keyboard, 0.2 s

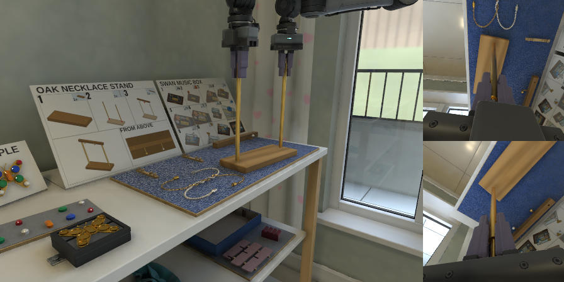R 247 14 1012, 0 100 0, -100 0 -8, 12. L 79 14 857, 0 100 0, -69 0 73, 12. Base. Camera 1108, 0 24 97, 100 0 0

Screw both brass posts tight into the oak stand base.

R> e23 x12 L> e23 x12
